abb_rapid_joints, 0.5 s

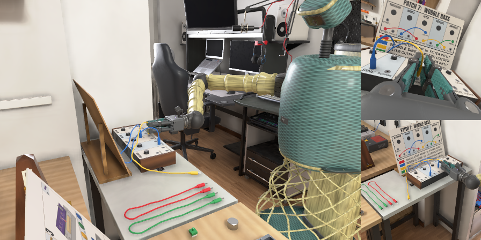R joints 87 46 77 122 -19 58 105, 808 -41 91, 94 35 3, 35 -94 0, 10. Torso joints 467. Base. Camera 846 1029 471, -15 -94 -31, -99 16 -1
MoveAbsJ [87.5,45.9,76.7,122.3,-19.0,58.4,104.9], vmax, fine, tool0;
g_MoveTo 10.0;
Set_torso [467.2];
Set_base [0.0,0.0,0.0];

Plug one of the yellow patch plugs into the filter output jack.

MoveAbsJ [86.4,45.7,76.6,121.8,-20.1,58.4,105.3], vmax, fine, tool0;
g_MoveTo 0.2;
Set_torso [463.8];
Set_base [-0.1,0.0,0.0];
